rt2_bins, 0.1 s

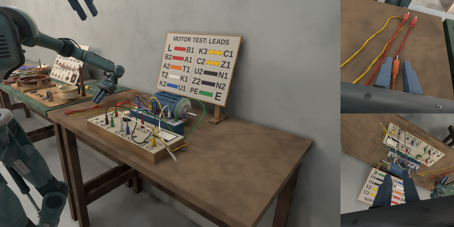R 426 -194 469, 35 34 -87, -93 19 -31, 20. L 297 422 38, -58 -49 -65, -64 76 0, 20. Base. Camera 556 -858 456, 11 92 -37, 99 -11 0

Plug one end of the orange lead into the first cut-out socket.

0 128 128 128 128 128 128 208 127 128 123 128 128 128 209 128 128 128
